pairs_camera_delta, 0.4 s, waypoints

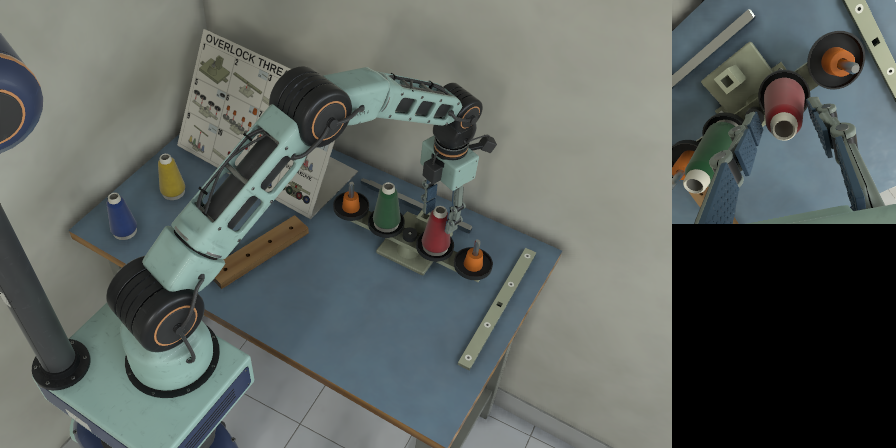R 212 -21 1550, 0 65 76, 60 61 -52, 55. Base. Camera 2083, -1 -66 -75

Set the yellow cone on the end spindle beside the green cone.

position x=-13 y=-38 z=-36 rotation rx=-0.3 ry=-0.5 rz=-0.2 | base forward=+0 left=+0 turn_left=+0.0
